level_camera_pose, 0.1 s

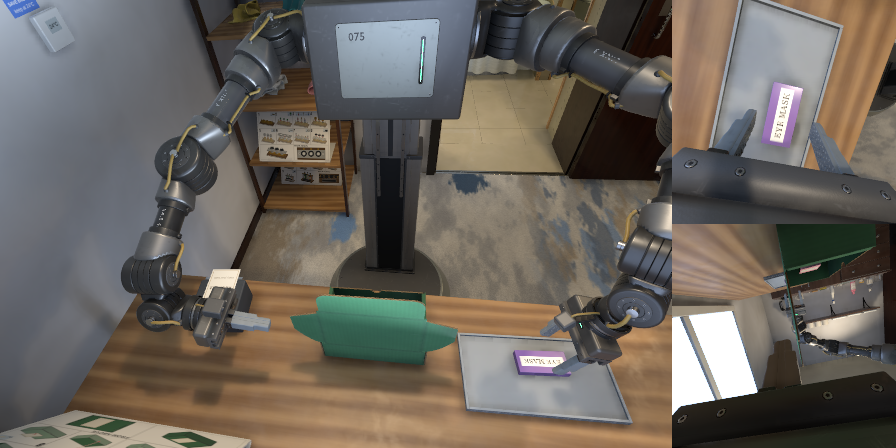R -208 639 352, 98 17 -14, 14 0 99, 0. L 364 737 317, -31 95 3, 8 -1 100, 68. Base. Camera 817, -7 72 69, 99 10 0
R448660338598517486514500599000 L591684329469595503508499600068 B500500500

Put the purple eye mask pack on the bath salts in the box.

L590692329469595503508500600066
